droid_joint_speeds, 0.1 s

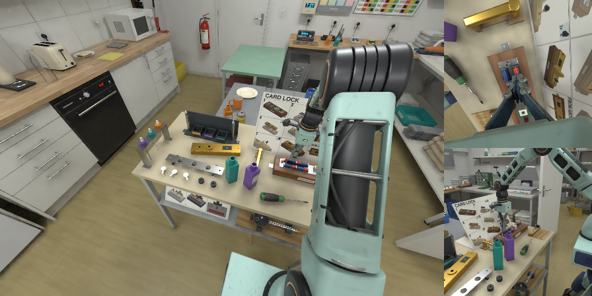R joints -11 42 -16 91 14 50 80, 572 -7 83, -1 0 -100, 100 -1 -1, 0. Torso joints 405. Base. Camera -4 160 681, 65 20 -73, 30 -95 0

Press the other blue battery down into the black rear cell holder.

[-0.01, 0.11, 0.02, -0.04, 0.02, -0.06, 0.01, 1.00, 0.000, 0.000, 0.000, 0.00]
